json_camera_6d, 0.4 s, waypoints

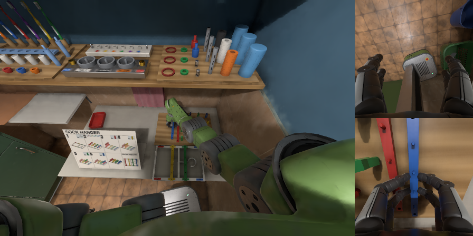R -37 58 978, 0 58 82, -100 -2 1, 12, tips 19 -14 146, 18 15 145, -18 14 146, -18 -14 146. L -441 545 572, 0 58 82, 23 -79 56, 126, tips 18 74 147, 18 -74 147, -18 -74 147, -18 74 147. Base. Head -12 54. Camera 1654, 0 -58 -81
{"right": {"position": [-0.037, 0.058, 0.978], "rotation": [-0.025, 0.815, -0.578, -1.000, -0.020, 0.014], "gripper": 0.012, "thumb": [0.019, -0.014, 0.146], "index": [0.018, 0.015, 0.145], "middle": [-0.018, 0.014, 0.146], "ring": [-0.018, -0.014, 0.146]}, "left": {"position": [-0.441, 0.545, 0.572], "rotation": [-0.973, -0.190, 0.133, 0.232, -0.793, 0.563], "gripper": 0.126, "thumb": [0.018, 0.074, 0.147], "index": [0.018, -0.074, 0.147], "middle": [-0.018, -0.074, 0.147], "ring": [-0.018, 0.074, 0.147]}, "base": [0.000, 0.000, 0.000], "head": [-0.202, 0.949]}

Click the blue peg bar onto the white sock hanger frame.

{"right": {"position": [-0.030, 0.032, 0.918], "rotation": [-0.025, 0.817, -0.577, -1.000, -0.020, 0.015], "gripper": 0.000, "thumb": [0.019, 0.012, 0.131], "index": [0.018, -0.021, 0.124], "middle": [-0.018, -0.021, 0.123], "ring": [-0.018, 0.022, 0.123]}, "left": {"position": [-0.441, 0.546, 0.572], "rotation": [-0.973, -0.191, 0.132, 0.232, -0.794, 0.562], "gripper": 0.126, "thumb": [0.018, 0.074, 0.147], "index": [0.018, -0.074, 0.147], "middle": [-0.018, -0.074, 0.147], "ring": [-0.018, 0.074, 0.147]}, "base": [0.000, 0.000, 0.000], "head": [-0.201, 0.949]}
